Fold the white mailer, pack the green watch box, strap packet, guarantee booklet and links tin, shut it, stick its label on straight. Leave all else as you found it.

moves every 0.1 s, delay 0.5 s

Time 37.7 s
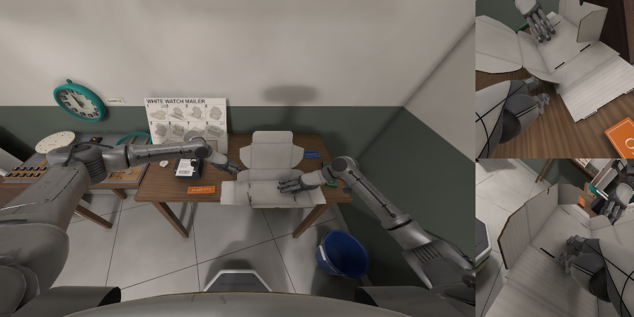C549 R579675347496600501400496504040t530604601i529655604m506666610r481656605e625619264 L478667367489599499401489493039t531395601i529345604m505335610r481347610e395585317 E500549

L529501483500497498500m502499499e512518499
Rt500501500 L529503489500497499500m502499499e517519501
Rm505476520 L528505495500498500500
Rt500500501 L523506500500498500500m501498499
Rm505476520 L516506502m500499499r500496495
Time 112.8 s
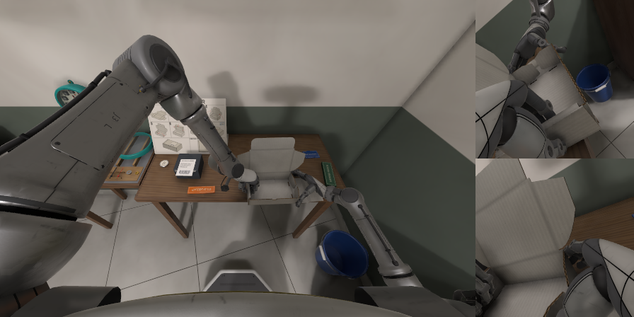C549 R562663348412547497497500600104t506467621i525632622m506633622r488633618e612635237 L513665345500600501401501487003t517459633i526441634m506439633r488437631e457534336 E500549

R500500501t500497496 Lt505460477
R503500500500498500500t500496496m500502498 Lt505460477
R510500499500495499500m500501499 Lt505460477
R518499498500490498500t500497497 Lt505460477
R527497497501485497500t500498499 Lt505460477
R533495496502480495500 Lt505460477
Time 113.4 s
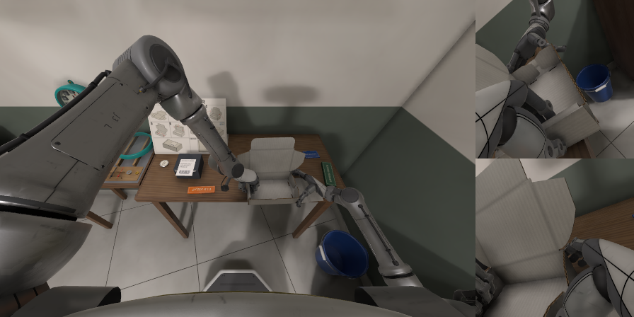C549 R562663348412547497496500600104t506466618i525635618m506636619r488636615e612635237 L513665345500600501401500487003t517459632i526441634m506439633r488437631e457534336 E500549

R537493495503477492500 Lt505460477
R536490493504475490500 Lt505460477
R531487491506476487500 Lt505460477
R521486487509478485500 Lt505460477
R507485483512482483500 Lt505460477
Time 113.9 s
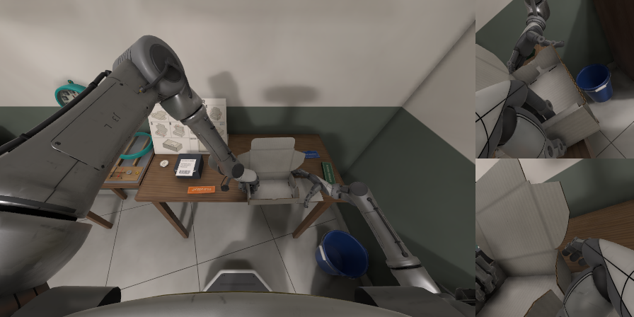C549 R569663346414549486483500599104t506465618i525637617m506638617r488638613e618631242 L513665345500600501401501487003t517459632i526441634m506439633r488437631e457534336 E500549

R494483479514487481500 Lt505460477
R482482475517491480500 Lt505460477
R474481472519493480500 Lt505460477
R470482471520494481500e504498465 Lt505460477
R470483473520494482500e499502469 Lt505460477
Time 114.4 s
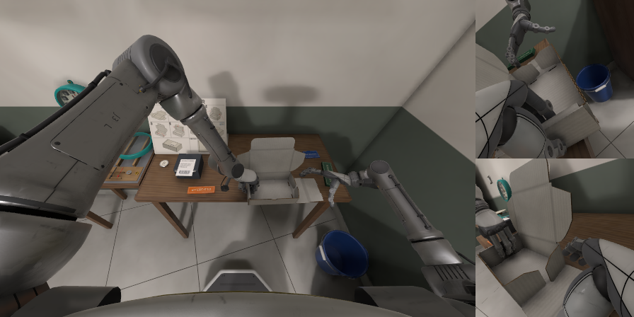C549 R587658340440570460443497582104t506464617i525637617m506638617r488638613e631617253 L513665345500600501401500487003t517459632i526441634m506439633r488437631e457534336 E500549

R472485475519495484500 Lt505460477
R477487480515496487500 Lt505460477
R484491486510497491500 Lt505460477
R491495492506498494500 Lt505460477
Lt505460477
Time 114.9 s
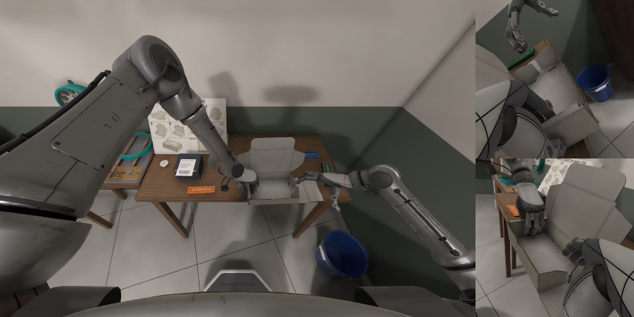C549 R578650327475595481430496571104t506464617i525637617m506638617r488638613e635614237 L513665345500600501401501487003t517459632i526441634m506439633r488437631e457534336 E500549

Lt505460477
Lt505460477
Lt505460477
Lt505460477
Lt505460477
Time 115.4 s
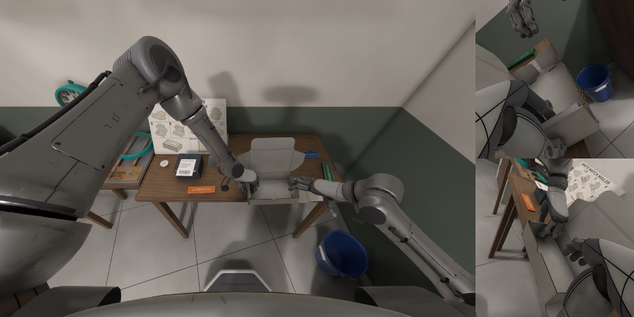C549 R570645320494600501425495566104t506464617i525637617m506638617r488638613e634616230 L513665345500600501401501487003t517459632i526441634m506439633r488437631e457534337 E500549

R499501501 Lt505460477
R499501502 Lt505460477
Lt505460477
Lt505460477
R500500500 Lt505460477
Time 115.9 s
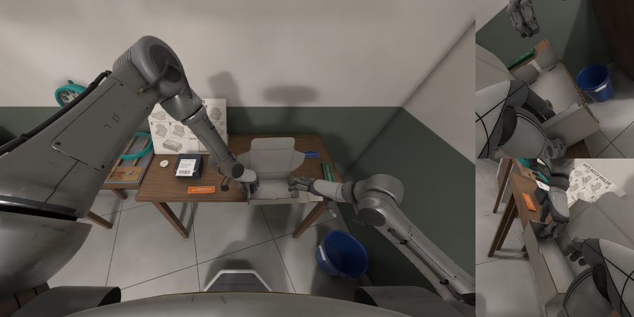C549 R570645320494600501425495566104t506464617i525637617m506638617r488638613e634616230 L513665345500600501401501487003t517459632i526441634m506439633r488437631e457534336 E500549

Lt505461479i495519491
R504501496499502499500 L498513497t505463480i496518491m500509496r501505498
R510502491499505498500 L497512497t504464482i494516492m500508497
R514502488499507498500e511484482 L497509496t504466483i491513494r500504499
R515502487499507498500e539443491 L497507496t505464481i491515493
R514502488499507497500e558400510 L498505497499501500500t505461478i497521490m499510496
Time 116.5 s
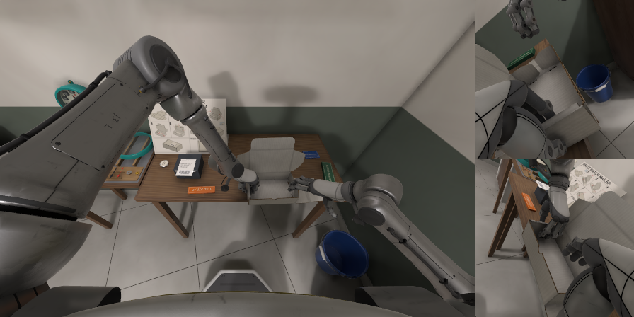C549 R570645320494600501425495566104t506464617i525637617m506638617r488638613e633616231 L513665345500600501401501487003t517459632i527441634m506439633r488437631e457534336 E500549

R514502486499506498500e548393519 L498504497t505461478r500506498
R514502485499506498500e528417514 L498502497499502500500t505461478i499522489
R514503484498506499500e513447505 L497501497500502500500t505461478
R515503483498507498500e506466496 L498501498t505461478i500524488
R518503481498509497500e503475488 Lt505462478m500511495
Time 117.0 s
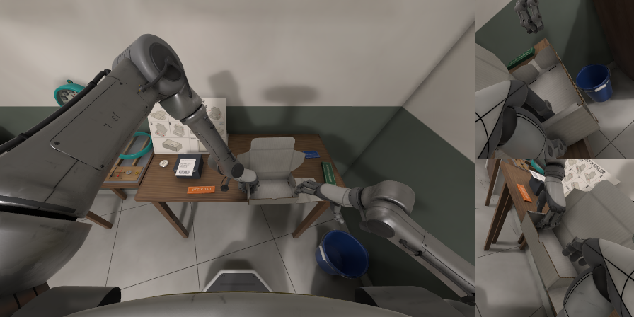C549 R576646315497600500432498573104t506464617i525637617m506638617r488638613e640606225 L512665345500600501401500487003t517458632i524440634m507438633r488436631e457534336 E500549

R516502484499508497500e501484487 Lt505462478
R511502489499505498500 Lt504466482i497521490m500509496r500503499
R505501494 L498501498t501485495i498509497m500504499r500501500
Lt500501500i501500500m499500500r500500499
Li503499500m499499500r500499500
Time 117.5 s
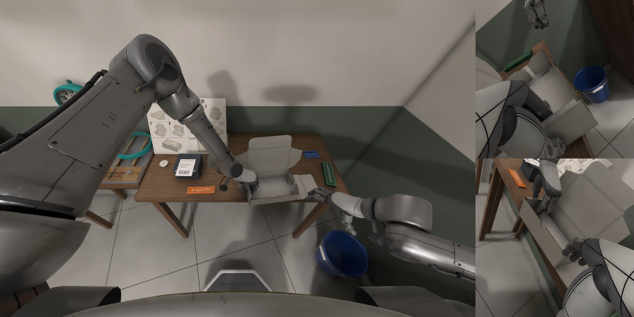C549 R585648306501600497443504582104t506464617i525637617m506638617r488638613e655566226 L512665344500600500401500490003t517457632i525439635m506438633r488438631e455534335 E500549

Li501499500
Lt500500499m500499500r500499500
Lt500502500i501498500m500498500r500497500
Lt499508500i501494499m501493500r500493500
Lt498513501i501489500m501488501r500490501
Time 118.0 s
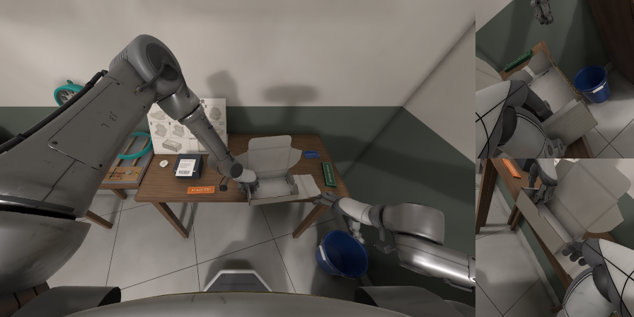C549 R588649303503600496447505585104t506464617i525637617m506638617r488638613e655563224 L512665344500600500401500490006t517459633i524437635m506437634r488437630e455534336 E500549

Lt498511501r500491501
Lt499507501i500495501m500495501
hold
R500501499500501500500 Lt500502501i500499501m500500501r500498500
R506513492500503500500 L500499499500501500500t499503500i500497500m500498500r500497500
R513529484500506500500 L502499499500501501500t500501500i500499500m500499500r500498500
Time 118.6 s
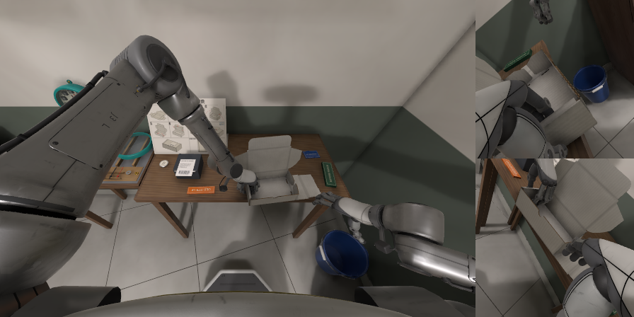C549 R588649303503600496447505585104t506464617i525637617m506638617r488638613e655563223 L512665344500600500401500490020t516466633i525431634m506430634r488430631e455534335 E500549

R517540478500508500500 L503499499500501501500t499504500i500496500m500496500r500496500
R518541477500509500500 L503499499500501501500t500501500i500499500m500499500r500499500
R512528484 L502499499500502501500t499504500i500496500m500496500r500496500
R504511493501502499500 L502499500t500501500i500499500m500499500r500499500
R500501499 L502499501500501501500t499504500i500496500m500496500r500496500
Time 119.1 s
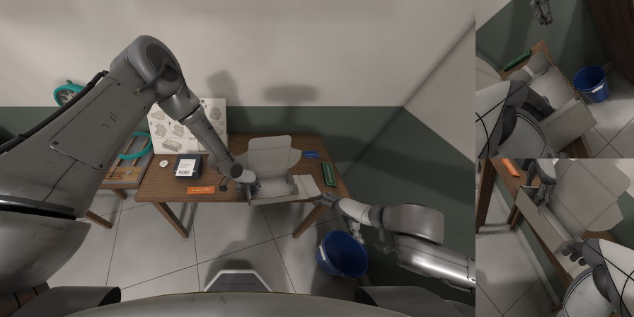C549 R590652301503600495449506586104t506464617i525637617m506638617r488638613e654568218 L512665343500600500400500491035t514475634i525424636m507424635r488423632e456534335 E500549

L502499500500501501500t500501500i500499500m500499500r500499500
L503499499t499504500i500496500m500496500r500496500
L503499499500501500500t500501500i500499500m500499500r501500500
L502498500500502501500t499504500i500496500m500496500r501496500
L502499500t500501500i500499500m500499500r500499500
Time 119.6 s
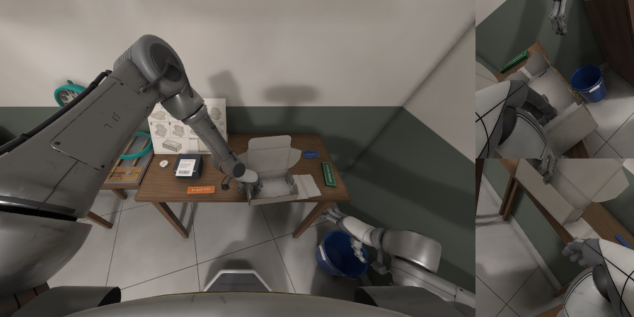C549 R596666294502600496458505591104t506464617i525637617m506638617r488638613e649577208 L514665344498600500400498493042t514478634i525420636m507420635r488420632e457534335 E500549

L502499500500501501500t499504500i500496500m500496500r500496500
L502499499500501501500t500501500i499500500m500499500r500499500
L503498499t499504500i500496500m500497500r500496500
L503499499500502500500t500501500i500499500m500499500r500499500
L502499500500502501500t499504500i500496500m500496500r500496500
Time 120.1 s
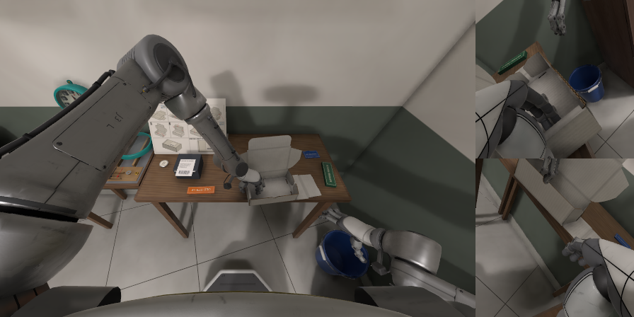C549 R596666294502600496458505591104t506464617i525637617m506638617r488638613e649577208 L515665344496600500400496496049t513482634i525416636m507416635r489416632e459534335 E500549

L502499500t500501500i500499500m500499500r500499500
L503499499500501501500t499504500i500496500m500496500r500496500
L503499499t500501500i500499500m500499500r500499500
L503500500500501500500t499504500i500496500m500496500r500496500
L504501500t499506500i500494500m500494500r500494500
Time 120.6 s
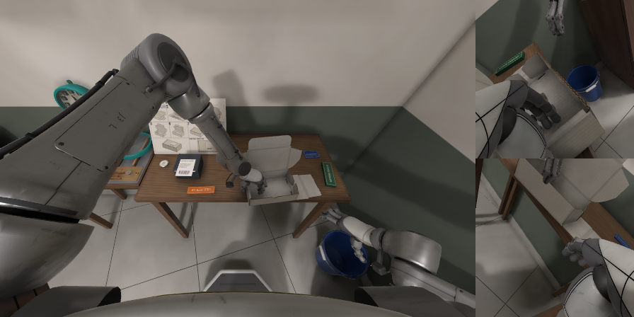C549 R596666294502600496458505591104t506464617i525637617m506638617r488638613e649577208 L517665344495600500400495497056t513485634i525413636m507413635r489412632e460533335 E500549

L504504499t498510500i500491500m500491500r500491500
L504505499t498511500i500489500m500490500r500489500
L503506499m500492500
L502506499t499505500
L500507499m500495501
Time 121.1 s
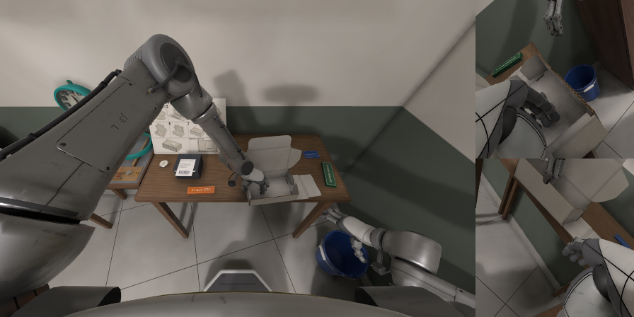C549 R596666294502600496458505591104t506464617i525637617m506638617r488638613e649577208 L518665345493600500400493499062t512488634i525410636m507410635r489409632e462534334 E500549

L499508499500500501500t500501500m500493501
Li500498500m500492501
Lt500499500i500498500m500491501
Li500497499m499490501
Lm499489501
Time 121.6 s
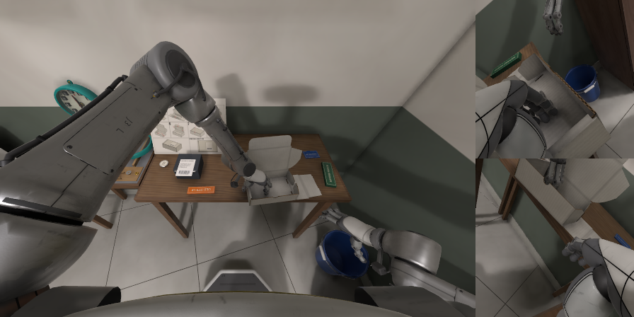C549 R597666295502600496458505591104t506464617i525637617m506638617r488638613e649577208 L521667345494600500400494500086t510502634i525398636m507401635r489396632e464536335 E500549

Lm499489501
hold
Li500501500m500493502
R499498499
hold
